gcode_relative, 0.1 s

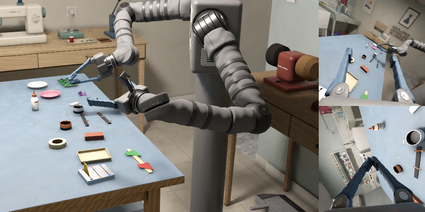R 581 49 159, 88 27 -38, -38 -7 -92, 0. L 381 437 253, 67 -74 -7, -69 -65 32, 124. Camera 171 1908 765, 3 -93 -36, -100 -3 2

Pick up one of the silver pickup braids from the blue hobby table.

T1 G91 G1 X4.5 Y14.9 Z-6.6 A-1.0 B4.5 C-4.0 S0.0
